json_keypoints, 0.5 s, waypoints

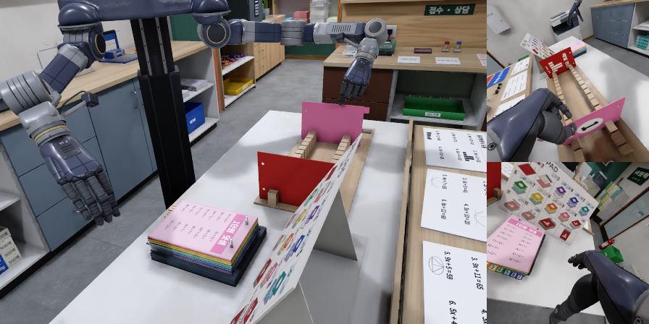R 710 -159 188, 0 0 -100, 81 58 0, 96, tips 15 -12 123, 21 106 124, 4 106 125, -13 107 122, -28 104 102. L 337 577 172, -17 -21 -96, -77 64 0, 4, tips 16 -33 124, 16 -60 125, 6 -44 74, -10 -41 66, -22 -39 59. Base. Camera 1318 5 562, -85 19 -48, 25 97 -6
{"right": {"points": [710.0, -159.4, 308.0, 662.5, -193.1, 188.1, 756.8, -125.5, 187.9], "thumb": [14.9, -12.1, 123.1], "index": [21.1, 105.7, 124.2], "middle": [3.9, 106.3, 125.3], "ring": [-12.5, 106.7, 121.6], "little": [-28.2, 104.4, 102.2]}, "left": {"points": [357.9, 603.2, 287.3, 328.0, 584.9, 171.9, 346.3, 569.9, 172.0], "thumb": [15.5, -33.4, 124.0], "index": [15.8, -60.4, 125.3], "middle": [5.9, -43.6, 74.2], "ring": [-10.0, -40.6, 65.6], "little": [-21.6, -38.9, 59.3]}, "base": [0.0, 0.0, 0.000]}

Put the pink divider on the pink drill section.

{"right": {"points": [710.2, -160.1, 307.9, 662.4, -193.5, 188.1, 757.1, -126.4, 187.8], "thumb": [14.9, -12.0, 123.1]}, "left": {"points": [357.7, 603.1, 265.2, 327.6, 585.1, 149.8, 346.4, 569.6, 149.9], "thumb": [15.4, -33.6, 123.9], "index": [15.7, -60.4, 125.3], "middle": [5.8, -43.6, 74.3], "ring": [-10.0, -40.7, 65.5], "little": [-21.5, -39.3, 59.2]}, "base": [0.0, 0.1, 0.000]}
